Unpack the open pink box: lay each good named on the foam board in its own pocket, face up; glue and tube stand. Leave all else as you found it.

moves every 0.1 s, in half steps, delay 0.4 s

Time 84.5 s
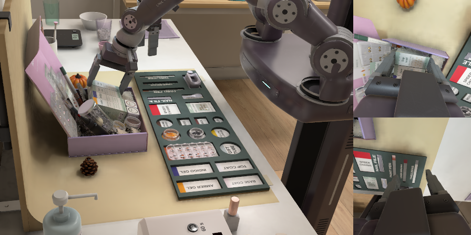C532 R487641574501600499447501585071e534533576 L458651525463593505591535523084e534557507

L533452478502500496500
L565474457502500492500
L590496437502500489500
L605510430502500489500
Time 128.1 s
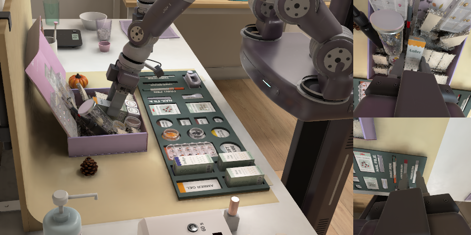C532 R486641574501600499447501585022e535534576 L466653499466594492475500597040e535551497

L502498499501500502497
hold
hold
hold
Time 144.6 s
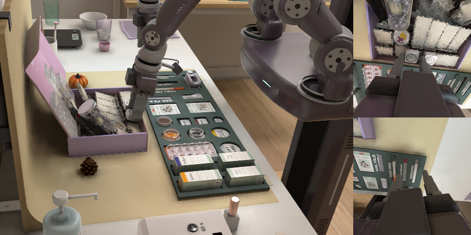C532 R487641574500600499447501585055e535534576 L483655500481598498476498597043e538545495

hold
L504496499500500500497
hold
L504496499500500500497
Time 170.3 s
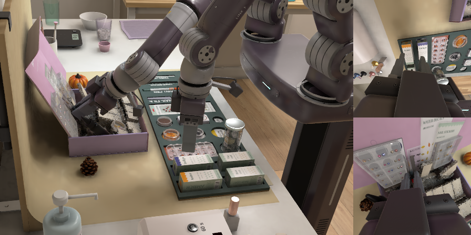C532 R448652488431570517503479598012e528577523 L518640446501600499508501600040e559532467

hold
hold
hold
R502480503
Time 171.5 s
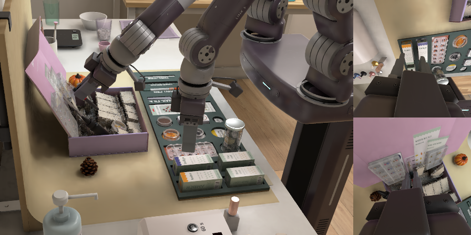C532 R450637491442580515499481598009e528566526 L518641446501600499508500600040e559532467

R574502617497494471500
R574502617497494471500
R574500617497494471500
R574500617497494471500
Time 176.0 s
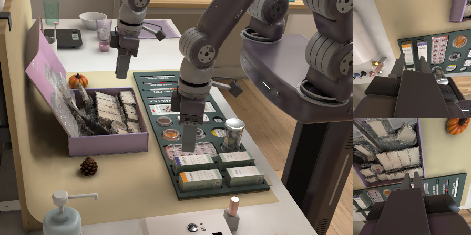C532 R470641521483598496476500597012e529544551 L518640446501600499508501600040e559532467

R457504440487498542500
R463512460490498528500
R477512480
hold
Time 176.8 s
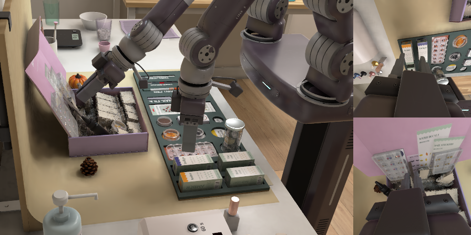C532 R449642492432572483476500597012e532563539 L518640446501600499508501600040e559532467

hold
hold
hold
hold
R497516499499502503503
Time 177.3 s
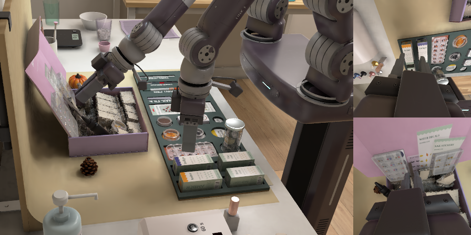C532 R449643491431571483476500597012e533564539 L518640446501600499508501600040e559532467

R489534495502506506500
R482536495
R481524496
R487512499
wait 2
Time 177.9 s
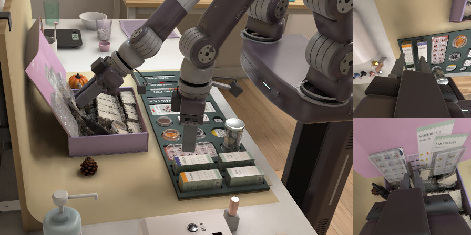C532 R448646491430569485478499597015e532568538 L518640446501600499508501600040e559532467

R501496502500500500497
hold
R501498502500500500497
hold
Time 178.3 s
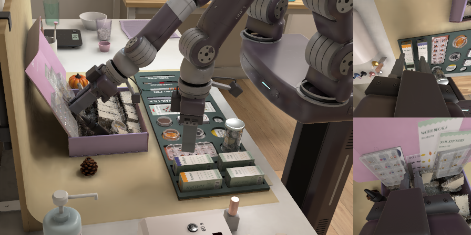C532 R445650490429569485479499598015e530572537 L518640446501600499508501600040e559532467

R501498502498500501497
hold
R501498502500500500500
hold
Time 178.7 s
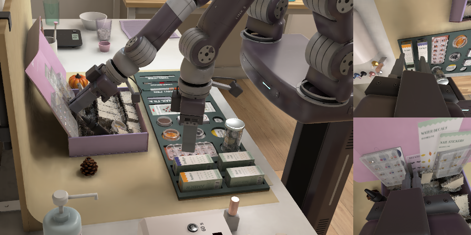C532 R445650490429569486479498598008e530572537 L518640446501600499508501600040e559532467

hold
R501478502
R502456503501500497500
R506428508503500486500
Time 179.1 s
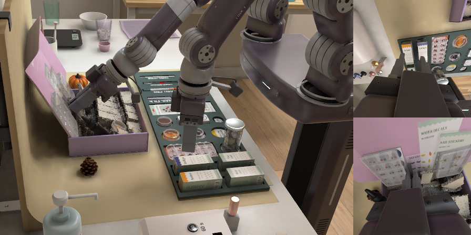C532 R445650490429569485479499598007e530572537 L518640446501600499508501600040e559532467

R513414520507500471500
R533424553508500461500
R552450585508500458500
R561476609507500464500
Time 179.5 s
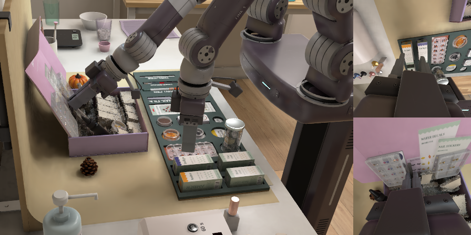C532 R445646490430570485478499598007e530569537 L518641446501600499508501600040e559532467

R562492615506500469500
R562500617505500472500
R564502616507500474500
R565504618507500474500
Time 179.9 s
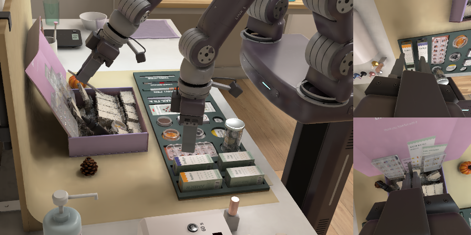C532 R449632497445583489478499598007e529548542 L518641446501600499508500600040e559532467

R565504618505500472500
R565502618505500472500
R565500618507498474500
R565500618507498474500
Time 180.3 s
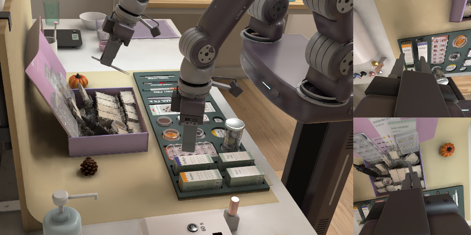C532 R463631524465593492477499597007e534537555 L518640446501600499508500600040e559532467

R565502618507500474500
R564506616507500474500
R561516613507500474500
R554546594507500478500
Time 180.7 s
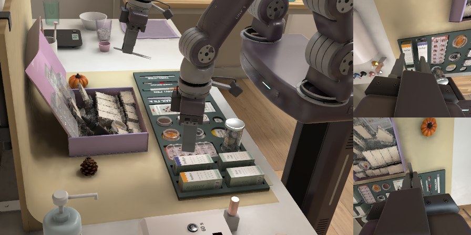C532 R475631548482598495476500597007e538532566 L518640446501600499508501600040e559532467

R541578571506500484500
R525602541505500489500
R511610517
R505596504502500499500
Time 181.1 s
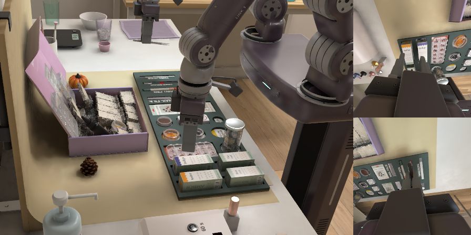C532 R488633572500600498476501597007e540530576 L518640446501600499508501600040e559532467

R503570501
R503536501
R503512501
hold
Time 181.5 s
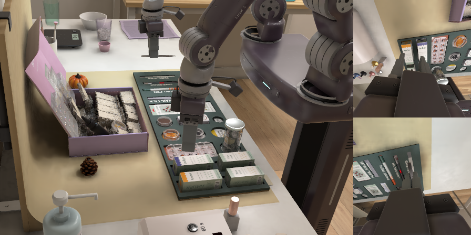C532 R493649581508600501476501597007e530539579 L518640446501600499508501600040e559532467

hold
hold
hold
R502498499
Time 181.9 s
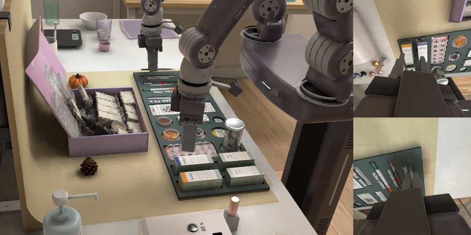C532 R493661582508600501476501597007e525545580 L518640446501600499508501600040e559532467

hold
hold
R502498499
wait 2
R501510497496498505500
R498520497493496512500
R499524498
R502520499498500504513
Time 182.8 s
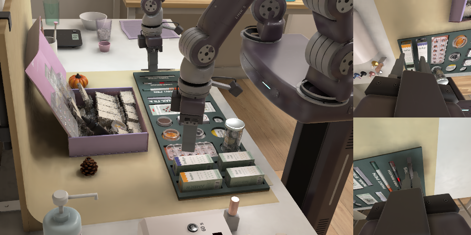C532 R493662581508600501476500597007e525545580 L518640446501600499508501600040e559532467

R502512499
hold
hold
hold
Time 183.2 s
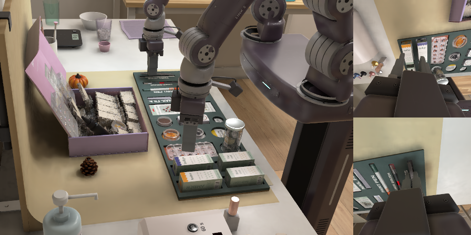C532 R493665581503600499474502597007e524546580 L518640446501600499508501600040e559532467

hold
R501488502 L483502521502504506500
R500472500500498500500 L463506542501508512500
R496448493500490500500 L441510563499514520500
R488428486501482502500 L427510578498518526506
R481416479501470502500 L420510585498522530500
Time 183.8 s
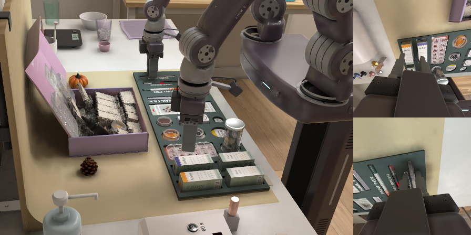C532 R493667581502600498475502597020e523547580 L518640446501600499508501600040e559532467

R477416472501462502500 L416512587497524531500
R478426474501468502500 L416512590497524531500
R484444480501478502500 L418510589497522528500
R492468488 L421510587497518524500
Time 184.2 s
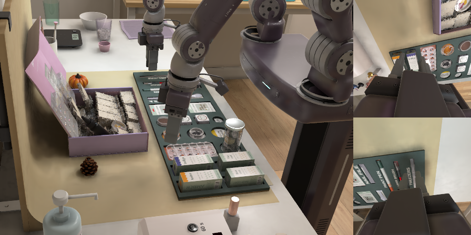C532 R492659580502600498470502595020e528541579 L508642456492600499515502599040e555533472

L428512582498514518500
L443520562499508513500
L461526538500504507500
L481518518
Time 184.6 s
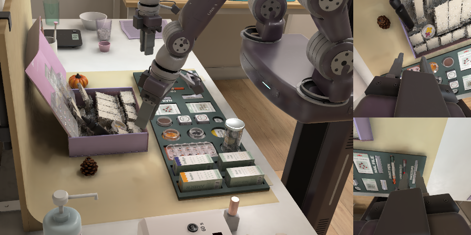C532 R487642574500600500448500586020e534534576 L488645476469595499532511594046e549537481

L493506504
hold
L503498501501500502500
hold
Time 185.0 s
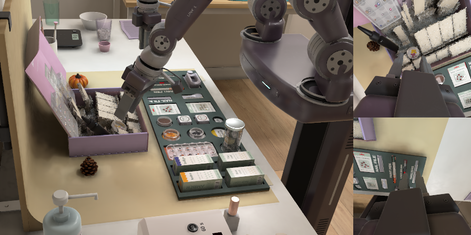C532 R486641574500600500447500585020e535534576 L476649488462592500537516592046e543544488

hold
hold
hold
L502498499
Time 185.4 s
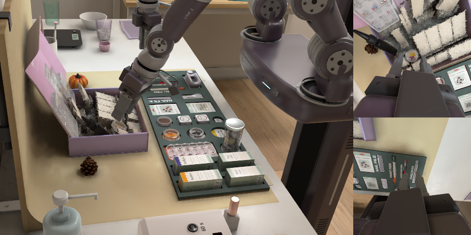C532 R486641574500600500447500585020e535534576 L474651490461592500537515592046e542545488

L502498496
hold
hold
hold
L490504507496498501500
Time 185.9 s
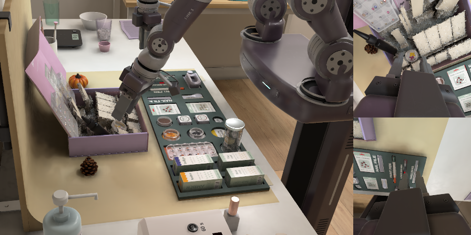C532 R486641574500600500447500585020e535534576 L474651490460592501537515592046e542545488

L477510513492496503500
L478518510
L485520503
L492524498
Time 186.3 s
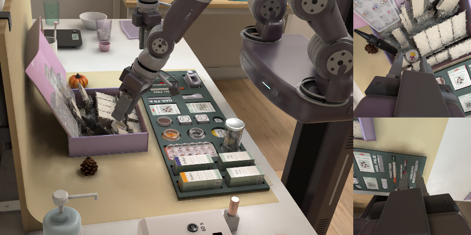C532 R486641574500600500447500585020e535534576 L474651489460592500537516592046e542545488

L498522497
L508516494
L514510493
L513506494
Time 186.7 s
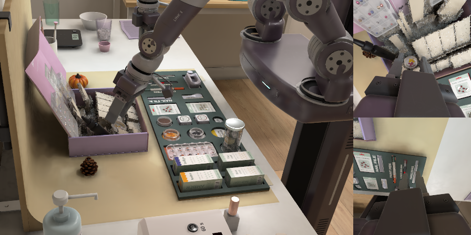C532 R486641574500600500447500585020e535534576 L470655491460591496535519592046e539549490

hold
hold
L506504498499500498497
hold
